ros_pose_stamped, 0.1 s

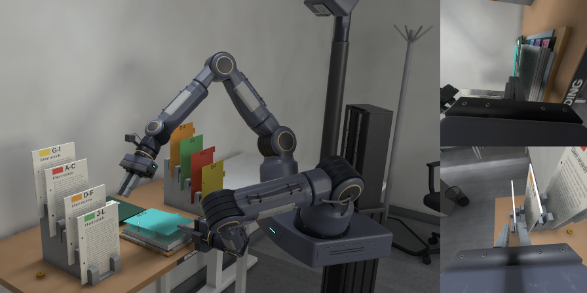R 615 -96 242, 54 44 -71, 62 -78 -1, 18. L 418 -159 71, 63 -78 -5, -3 4 -100, 0. Base. Camera 718 1175 746, -29 -92 -27, -95 29 4
right_pose: {position: {x: 0.6150, y: -0.0960, z: 0.2416}, orientation: {x: -0.874, y: -0.302, z: -0.357, w: 0.130}}
right_gripper: {position: 0.0180}
left_pose: {position: {x: 0.4178, y: -0.1588, z: 0.0715}, orientation: {x: -0.242, y: 0.684, z: -0.649, w: 0.228}}
left_gripper: {position: 0.0000}
base: {forward: 0.0000, left: 0.0000, turn_left: 0.000}

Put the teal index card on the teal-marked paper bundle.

right_pose: {position: {x: 0.6152, y: -0.0971, z: 0.2420}, orientation: {x: -0.874, y: -0.301, z: -0.359, w: 0.130}}
left_pose: {position: {x: 0.4179, y: -0.1595, z: 0.0703}, orientation: {x: -0.242, y: 0.684, z: -0.649, w: 0.228}}
left_gripper: {position: 0.0005}
base: {forward: 0.0001, left: 0.0000, turn_left: 0.000}
